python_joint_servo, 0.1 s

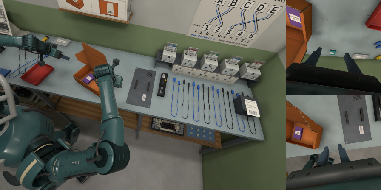R joints 141 42 -118 101 -62 72 24, 480 -161 183, 32 18 -93, 47 -88 -1, 30. L joints 140 58 -118 121 -92 81 70, 460 270 143, 52 14 -85, -21 98 3, 72. Torso joints 248. Base. Camera 210 -493 779, 46 25 -86, 59 -81 8
right.servo_j([2.454, 0.726, -2.066, 1.771, -1.078, 1.250, 0.425])
right.gripper.move(0.030)
left.servo_j([2.442, 1.008, -2.068, 2.108, -1.604, 1.416, 1.226])
left.gripper.move(0.072)
torso.move(0.248)
base.move(0.000, 0.000, 0.000)

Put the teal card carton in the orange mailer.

right.servo_j([2.454, 0.725, -2.066, 1.769, -1.077, 1.252, 0.424])
left.servo_j([2.434, 1.033, -2.098, 2.062, -1.682, 1.394, 1.208])
torso.move(0.247)
